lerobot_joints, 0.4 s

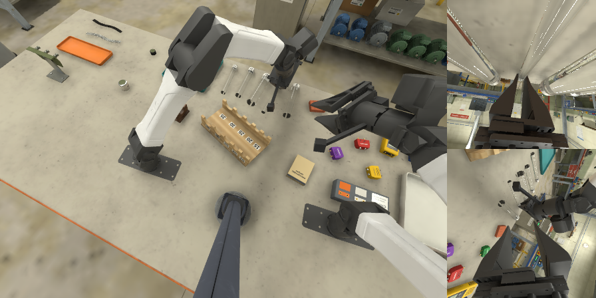R joints 17 -39 142 24 71 58, 294 -136 165, 64 53 -56, 20 59 78, 46. L joints 41 42 75 28 107 24, 496 -32 19, 60 -13 -79, 20 98 -1, 14. Camera -74 10 580, 40 12 -91, 32 -95 1
{"right_j1.pos": 16.7, "right_j2.pos": -39.5, "right_j3.pos": 141.8, "right_j4.pos": 23.6, "right_j5.pos": 71.5, "right_j6.pos": 57.7, "right_grip.pos": 61, "left_j1.pos": 40.8, "left_j2.pos": 42.3, "left_j3.pos": 74.9, "left_j4.pos": 28.3, "left_j5.pos": 107.2, "left_j6.pos": 24.1, "left_grip.pos": 18}

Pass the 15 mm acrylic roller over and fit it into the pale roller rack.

{"right_j1.pos": 16.7, "right_j2.pos": -39.5, "right_j3.pos": 141.8, "right_j4.pos": 23.6, "right_j5.pos": 71.5, "right_j6.pos": 57.7, "right_grip.pos": 61, "left_j1.pos": 38.8, "left_j2.pos": 37.5, "left_j3.pos": 77.8, "left_j4.pos": 29.2, "left_j5.pos": 99.9, "left_j6.pos": 25.9, "left_grip.pos": 5}
